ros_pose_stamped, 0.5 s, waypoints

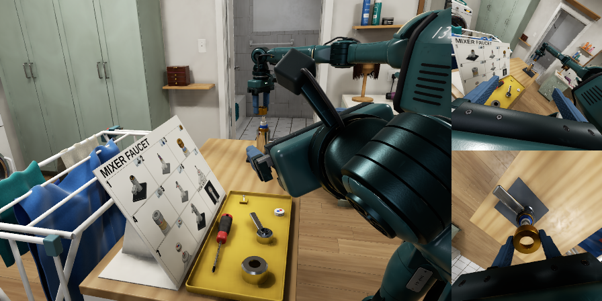R 507 -573 203, -1 0 -100, 53 85 0, 49. L 340 283 381, 34 -92 -19, -86 -39 33, 110. Base. Camera 332 667 508, 24 -90 -36, -97 -24 -3
right_pose: {position: {x: 0.5074, y: -0.5733, z: 0.2028}, orientation: {x: -0.275, y: -0.961, z: 0.000, w: 0.004}}
right_gripper: {position: 0.0492}
left_pose: {position: {x: 0.3397, y: 0.2828, z: 0.3814}, orientation: {x: 0.701, y: -0.325, z: 0.450, w: 0.448}}
left_gripper: {position: 0.1100}
base: {forward: 0.0000, left: 0.0000, turn_left: 0.000}

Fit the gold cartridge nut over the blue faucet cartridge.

right_pose: {position: {x: 0.4958, y: -0.5662, z: 0.1542}, orientation: {x: -0.275, y: -0.962, z: -0.004, w: 0.007}}
right_gripper: {position: 0.0392}
left_pose: {position: {x: 0.3392, y: 0.2825, z: 0.3817}, orientation: {x: 0.700, y: -0.326, z: 0.451, w: 0.448}}
base: {forward: -0.0002, left: -0.0001, turn_left: 0.000}
